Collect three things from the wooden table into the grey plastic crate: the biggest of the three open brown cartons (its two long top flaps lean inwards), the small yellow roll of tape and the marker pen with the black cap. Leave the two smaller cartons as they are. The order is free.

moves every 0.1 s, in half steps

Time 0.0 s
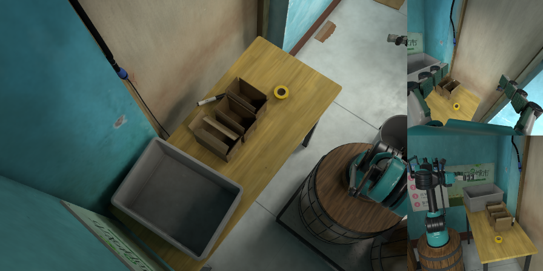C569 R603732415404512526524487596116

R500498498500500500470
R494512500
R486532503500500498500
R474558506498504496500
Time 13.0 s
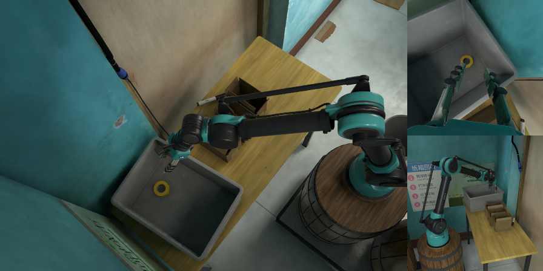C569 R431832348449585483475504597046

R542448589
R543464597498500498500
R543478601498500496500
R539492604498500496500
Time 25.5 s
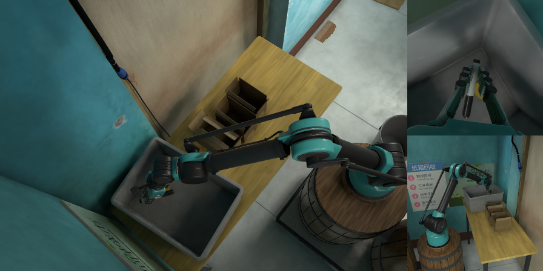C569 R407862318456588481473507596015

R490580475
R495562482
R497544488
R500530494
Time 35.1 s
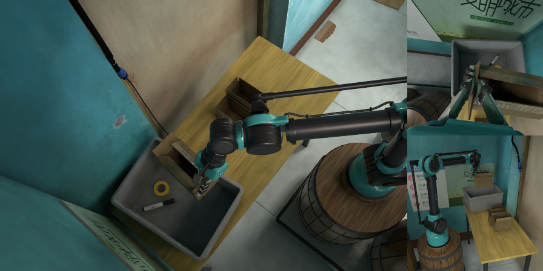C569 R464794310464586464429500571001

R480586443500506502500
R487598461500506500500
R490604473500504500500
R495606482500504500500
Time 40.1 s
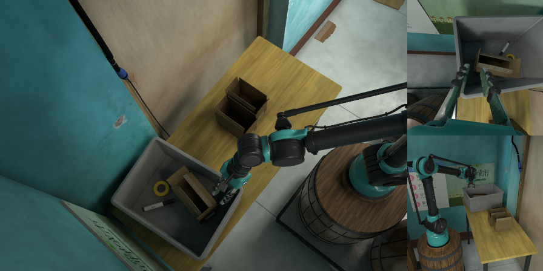C569 R480819313461586467436500577028

done
